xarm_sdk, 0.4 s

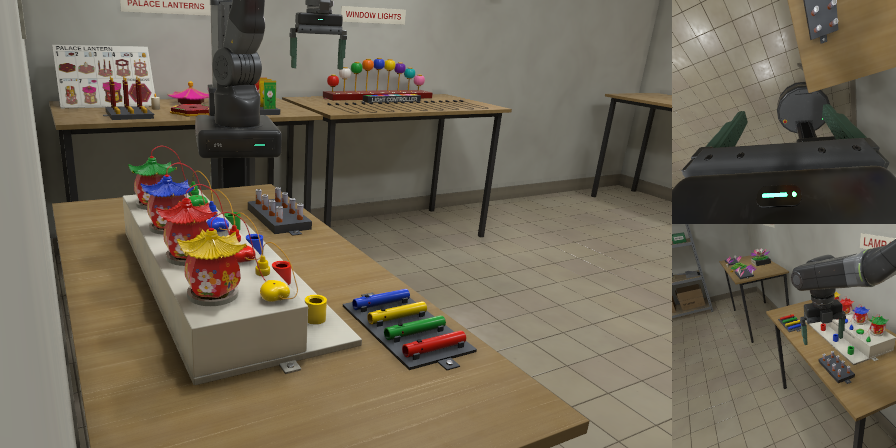R 477 163 339, 0 0 -100, 0 -100 0, 110. Base. Camera 1957 -175 460, -91 25 -34, 25 97 5
arm.set_servo_cartesian([477.5, 163.4, 338.7, 180.0, 0.1, 0.0])
arm.set_gripper_position(850)
base.move(0.0, 0.0, 0.0)

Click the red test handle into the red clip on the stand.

arm.set_servo_cartesian([477.3, 163.9, 338.6, 180.0, 0.0, 0.0])
base.move(19.7, 116.4, -12.7)
